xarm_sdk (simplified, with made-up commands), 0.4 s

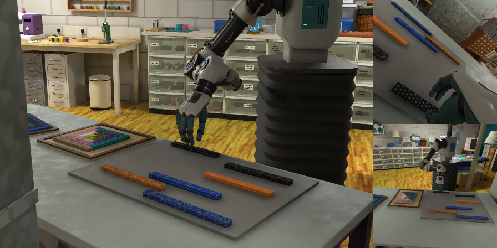R 358 -413 889, 1 -1 -100, 77 -64 2, 26, tips 15 26 124, 24 67 125, 6 67 125, -10 40 66, -21 39 60. Base. Camera 1713 -434 1316, -96 0 -27, 0 100 0
arm.set_servo_cartesian([358.0, -413.4, 888.5, 179.0, -0.1, 50.1])
arm.set_gripper_position(228)
arm.move_thumb(14.9, 26.2, 124.3)
arm.move_index(23.8, 66.8, 125.4)
arm.move_middle(5.9, 67.1, 125.4)
arm.move_ring(-9.7, 40.5, 66.0)
arm.move_little(-20.9, 39.1, 59.8)
base.move(0.0, 0.0, 0.0)

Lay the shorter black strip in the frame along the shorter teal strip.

arm.set_servo_cartesian([358.2, -412.5, 868.6, 178.9, -0.2, 50.1])
arm.set_gripper_position(230)
arm.move_thumb(14.2, 25.7, 124.2)
arm.move_index(23.8, 66.5, 125.5)
arm.move_middle(5.9, 66.8, 125.5)
arm.move_ring(-9.7, 40.2, 65.4)
arm.move_little(-20.6, 39.2, 60.0)
base.move(0.0, -0.2, 0.0)
